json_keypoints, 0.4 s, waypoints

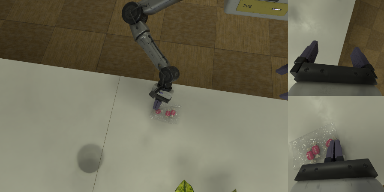R 485 -392 22, 61 -22 -76, -34 -94 0, 2. L 446 67 315, 3 -52 -85, -100 -8 2, 94. Base. Camera 969 -375 1160, -42 -7 -91, -16 99 0
{"right": {"points": [411.2, -366.2, 113.5, 488.2, -382.1, 22.2, 480.9, -402.4, 22.1]}, "left": {"points": [442.0, 129.0, 418.0, 388.8, 62.1, 316.3, 502.4, 71.6, 314.5]}, "base": [0.0, 0.0, 0.000]}

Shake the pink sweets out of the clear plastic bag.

{"right": {"points": [410.3, -370.8, 114.0, 486.4, -387.7, 22.2, 479.6, -406.5, 22.2]}, "left": {"points": [441.4, 129.3, 418.0, 388.1, 62.5, 316.3, 501.7, 71.9, 314.5]}}
